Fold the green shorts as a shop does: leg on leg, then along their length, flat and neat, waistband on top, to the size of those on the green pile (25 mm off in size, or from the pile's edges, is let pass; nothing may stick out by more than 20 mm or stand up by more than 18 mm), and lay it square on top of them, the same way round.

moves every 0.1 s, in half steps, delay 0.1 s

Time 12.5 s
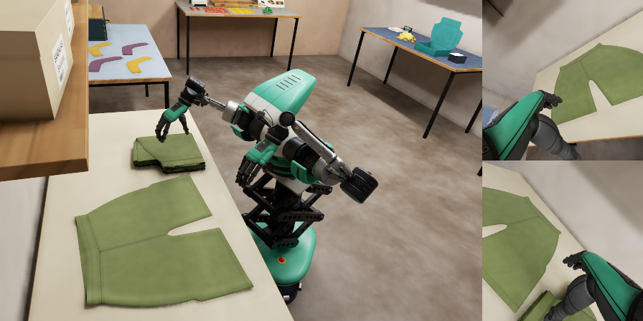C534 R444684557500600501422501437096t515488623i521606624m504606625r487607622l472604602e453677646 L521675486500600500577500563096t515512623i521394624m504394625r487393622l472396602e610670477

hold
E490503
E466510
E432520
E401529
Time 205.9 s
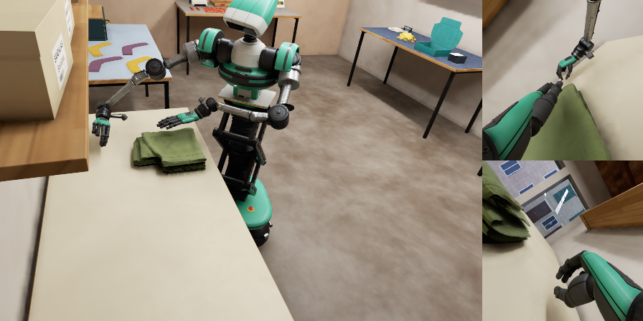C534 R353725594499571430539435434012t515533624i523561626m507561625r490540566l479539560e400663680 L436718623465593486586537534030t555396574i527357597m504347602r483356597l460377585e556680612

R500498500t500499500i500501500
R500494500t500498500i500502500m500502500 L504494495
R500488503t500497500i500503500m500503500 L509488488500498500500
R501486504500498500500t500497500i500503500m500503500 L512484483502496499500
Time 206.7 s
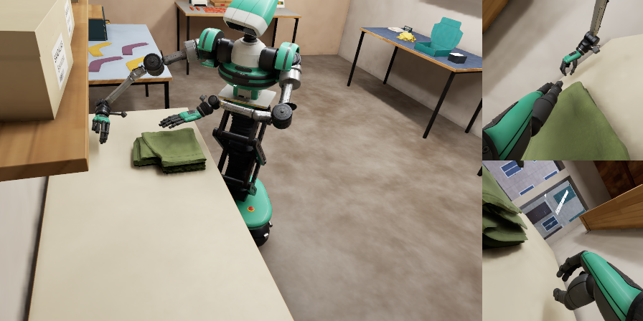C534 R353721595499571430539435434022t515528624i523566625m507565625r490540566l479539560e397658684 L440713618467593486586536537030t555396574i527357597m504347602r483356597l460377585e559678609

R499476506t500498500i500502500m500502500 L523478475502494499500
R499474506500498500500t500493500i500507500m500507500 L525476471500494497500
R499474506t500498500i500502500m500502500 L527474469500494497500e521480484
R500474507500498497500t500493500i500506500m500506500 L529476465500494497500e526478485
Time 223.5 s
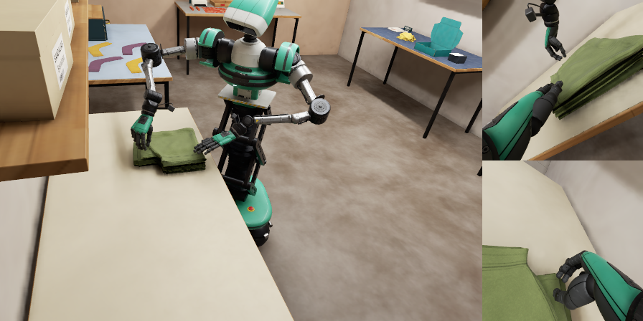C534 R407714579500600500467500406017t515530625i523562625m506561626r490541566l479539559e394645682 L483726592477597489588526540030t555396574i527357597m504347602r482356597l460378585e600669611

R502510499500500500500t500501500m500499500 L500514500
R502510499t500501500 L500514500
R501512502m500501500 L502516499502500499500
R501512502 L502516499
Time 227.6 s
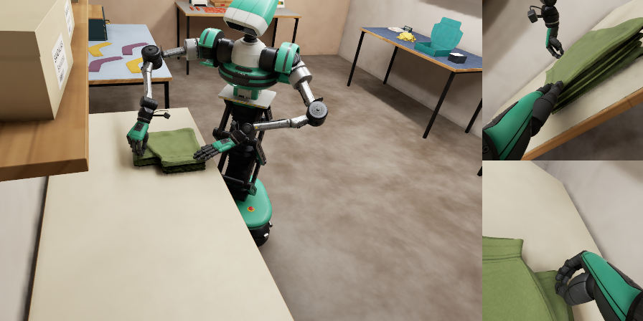C534 R402722577500600500467500406002t517539623i524557625m506557625r490541561l478540555e396647679 L483734591475596489588527539030t555396574i527357597m504346601r482355598l460378585e599673613

R497500500t498496501i500502500m500501500r500500502l501500502 Li500502503r500500499
R497496500t498495501i500503500m500503500r500500502
R497490500t498493501i500505501m500505500r500499503l501499502 Lm500514513
R499486498r499500502l500500502 Li501501501
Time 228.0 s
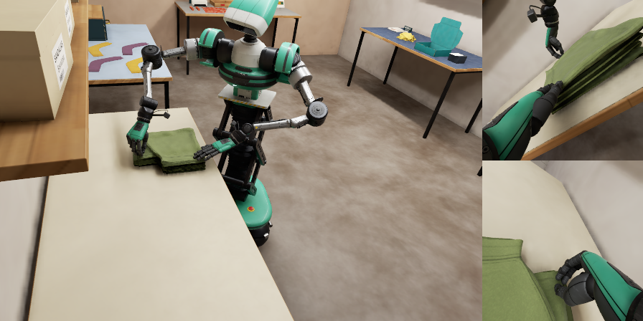C534 R402721577500600500467500406006t517537624i524558625m506558625r490541563l479539557e396647680 L483734591475596489588527539030t555396574i527356597m504346601r482355597l460378585e599673613

R500484497500498500500t498494500i500504500m500503500 Li501501500m501514513r500500501
R500484497500496500500t499497500m500502500r500500501 Li501500499
R502484499500496500500t500497500i500502500m500502500 Li500501500
R502484499500496500500t500498500i500503500m500503500 Li500501500
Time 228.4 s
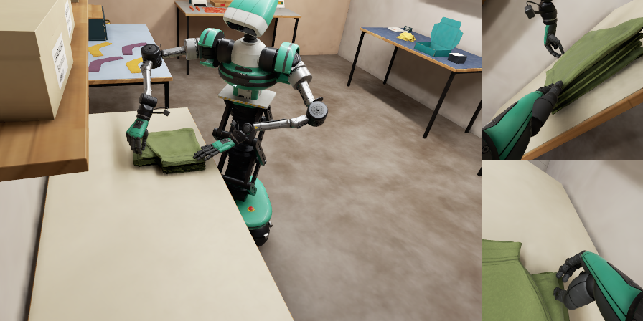C534 R402719577500600500468500405017t515531624i524562625m506562625r490541565l479539559e395646680 L483734591475596488588527539030t555396574i527357598m504346602r482355597l460378585e599673613

R500486497500494500500t500496500i500504500m500504500 Li500501499
R502488496501492502500t500497500i500503500 Li500500498
R505488494501488504500t500495500i500505500m500506500 Li500499496
R507488492501482504500t500497500i500503500m500503500 Li500498495
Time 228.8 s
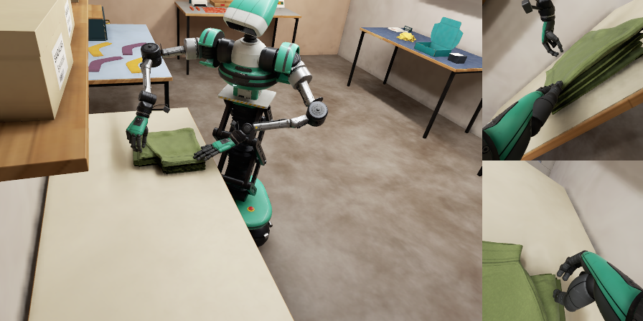C534 R403715577499600500472500404025t515527624i524567625m506567625r490540566l479539559e395645681 L483734591475596489588527539029t555396574i527357598m504347602r482355597l460378585e599673613

R508490491502480506500t500494500i500506500m500506500 Li500497493
R510492490500480507500t500497500i500503500m500502500 Li500499497m500514514
R511494492500480507500t500494500i500506500m500506500 Li500499500m500515514
R510496493500480507500t500497500i500502500m500502500 Li500499501r500501500
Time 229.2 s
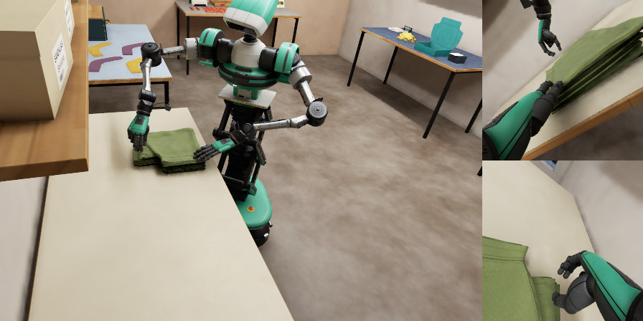C534 R404713575495600501484500401034t515522624i524571625m506572625r490540566l479539559e395644680 L483734591476596488588527539031t555396574i527355592m505346601r482355597l460378585e599673613

R508498491502482506500t500495500i500505500m500505500 Li500500502
R507498492501484504500 Li500503504m500516515
hold
hold
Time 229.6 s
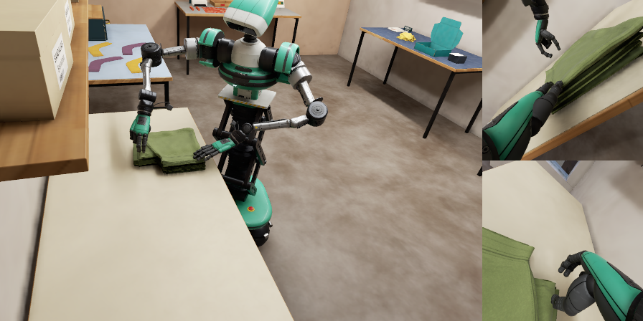C534 R406712574490600500500500400045t515517624i524577625m506577625r490540566l479539559e396644678 L483734591476596488588527539031t555396574i527354594m504346601r482355597l460378585e599673613

R499500498500500500500 Li500501502
Lm500516515
Lr500501501
R500504500 Li499502502m500516516
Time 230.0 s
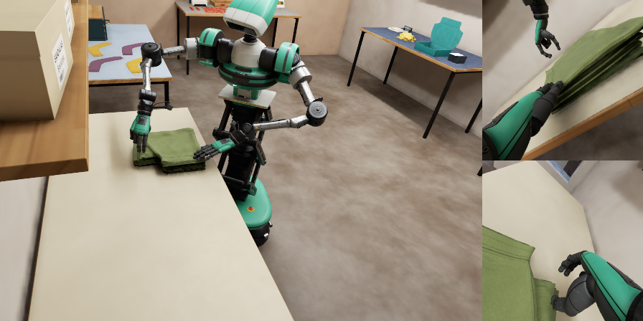C534 R406711574490599500501500400047t515516624i524578625m506578625r490540566l479539559e396643678 L483734591476596488588527539031t555396574i527356596m504346601r482355597l460378585e599673613

R500510500502500499500
R499514498
R500514497502500499500 Lm501516515
R500516497502502499500
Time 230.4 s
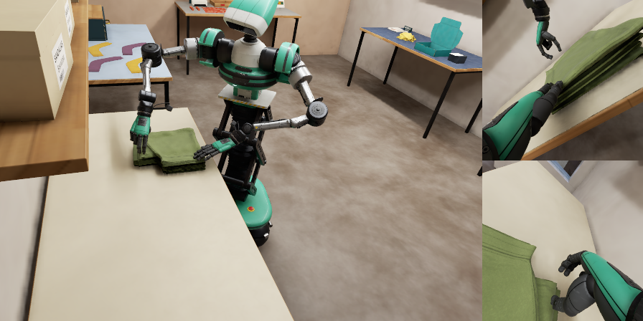C534 R406713574490600500501501400047t515516624i524578625m506578625r490540566l479539559e396644678 L483734591475596488588527539030t555396574i526357597m504346602r482356597l460378585e599673613

R500518497502502496500 Lm501517515r500500501
R500520497
R499520498502500499500 Lm501516514
R499518498503500498500
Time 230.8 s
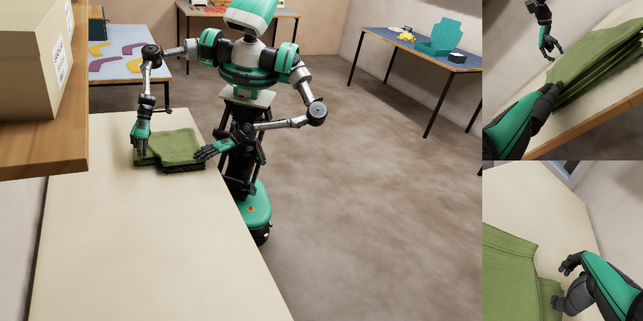C534 R407717574492600502500502400047t515516624i524578625m506578625r490540566l479539559e396645677 L483734591475596488588527539030t555396574i527357597m504347602r482355598l460378585e599673613

R500518497 Lr500500499
R500516497500502497500
R500516497 Li500501502
R499512498502500499500
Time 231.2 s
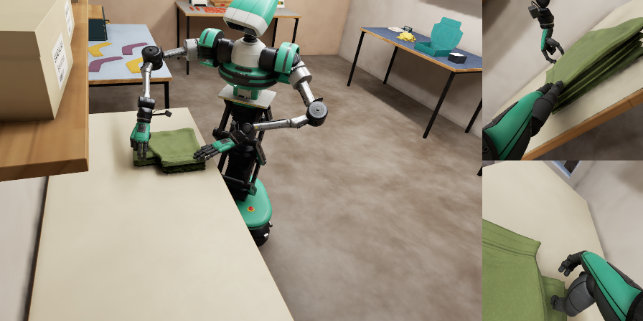C534 R407721573494600503499503400047t514516624i524578625m506578625r490540566l479539559e397647676 L483734591475596488588527539030t555396574i527357597m504347602r482355597l460378585e599673613

R500510500502500499500 Lr500500501
Li500501501
Rt501500500
hold
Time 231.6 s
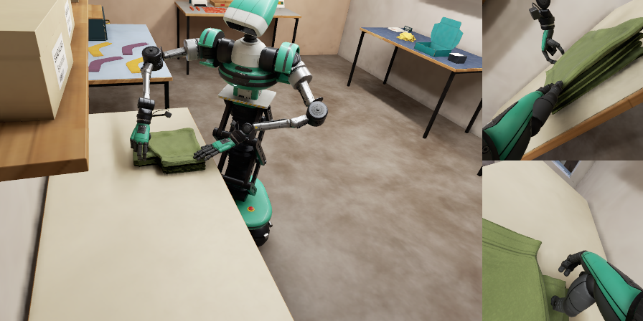C534 R407721573495600503499503400047t514516624i524578625m506578625r490540566l479539559e397647675 L483734591475596488588527539030t555396574i527356597m504346602r482355597l460378585e599673613

Rt502500501
Rt501502500i500498500m500498500
R498506501502500499500t501507500i500497500m500497500 Lm501517515
R500508503504500499500t501502500i500498500m500498500
R500506503504500499500t501503500i500499500m500499500
R500506503504500499500t501511499i500495500m500495499r500500498l500500498
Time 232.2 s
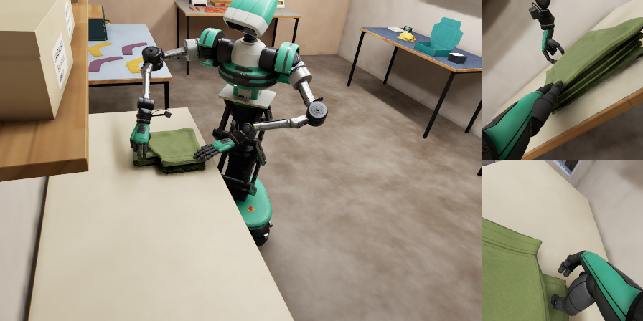C534 R407722574495600505499505400043t514518624i524576625m506576625r490540566l479539559e398647675 L483734591475596488588527539030t555396574i527356597m504346602r482355597l460378585e599673613

R500506503506500501500t501504500i500496500m500496500r499500500l500499500 Lr500501500
R500506503t501506500r500500499l501500500 Li500502501
R500506503503500500500t502515497i499493499m500493499r500500498l500500498
R498506504504500499500t503526493i499488497m500488496r500500497l501500497
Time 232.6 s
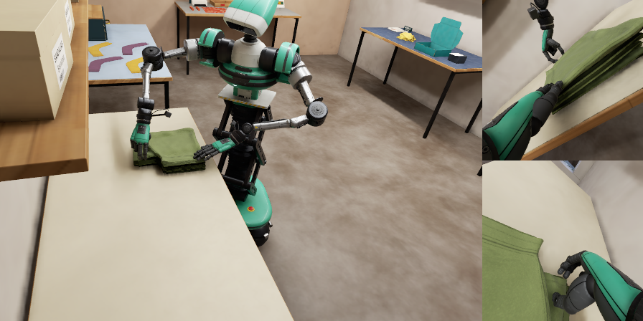C534 R407722575495600508499508400035t514522624i524572625m506572625r490540565l479539559e398647674 L483734591475596488588527539030t555396574i527357597m504347602r482356597l460378585e599673613

R498506504506500501500t503527492i499487497m500487496r500500497l501500497 Lm500516515
R498504501506500501500t503521493i499489498m499490497r500500497l501501498 Li500501501
R498502501i499492498m499493498r500500497l501501498
R500502503i499493498m500494499l500500498
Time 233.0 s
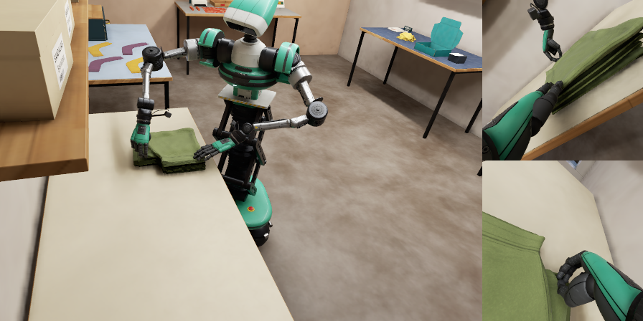C534 R407722576495599512499512401000t517548617i523559623m506559621r490540562l479539556e398647674 L483734591475596488588527539030t555396574i527357597m504347602r482356597l460378585e599673613

R499502506t501505499i499493499m500495500r500500497l500500498
R499502506m500496500l500500498
R498500504t501506498i500493498m500495499r500501498l500501498
R498502504t501507498i500492498m500495499r500501498
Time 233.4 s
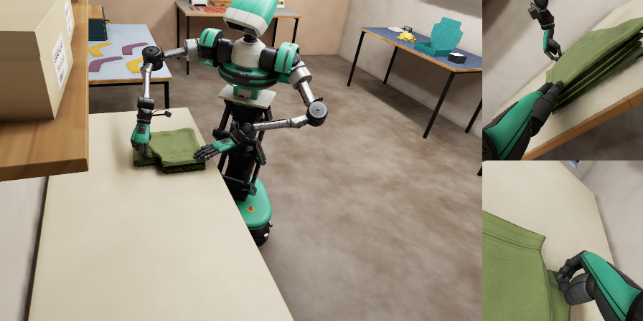C534 R407722577495599512499512401000t517550617i522556623m506554621r490540559l479540553e398647674 L483734591475596488588527539030t555396574i527357597m504347602r482356597l460378585e599673613

R498502504t501506499l500501499 Li499500502
R501502504t501507497i498491497m500495498r499501499l500501499
R501502504t501510496i498490496m500493497
R500502503t501508497i498490497m500494498r499501499 Li500500499
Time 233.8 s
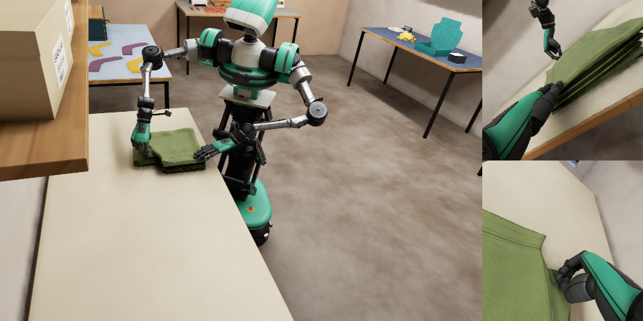C534 R407722578495599512499512401000t517550619i524556624m506553622r490541557l479541552e397647676 L483734591475596488588527539030t555396574i527356597m504347602r482356597l460378585e599673613

R498502501t501507497i498491497m499495498r500502499
Rt500506498i498491497m499495498
Rt500508497i498490497m499494498 Lm501516514
Rt501512494i498488495m500493496
Rt502513493i498487495m500492496
Rt502514493
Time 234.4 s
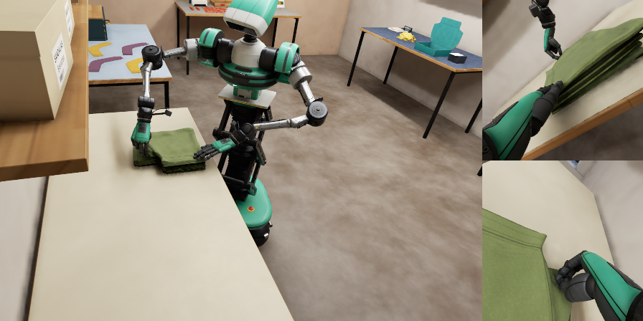C534 R407722578495599512499512401000t517550620i524555625m506551623r490543556l478541551e397646676 L483734591475596488588528539029t555396574i526357598m504347602r482356597l460378585e599673613

Li501499497
Ri496488495 Li501499497
Rm498492496 Li501498496
Rt501514493 Li501497494
Ri497487495m499492496 Li501497493m500515514
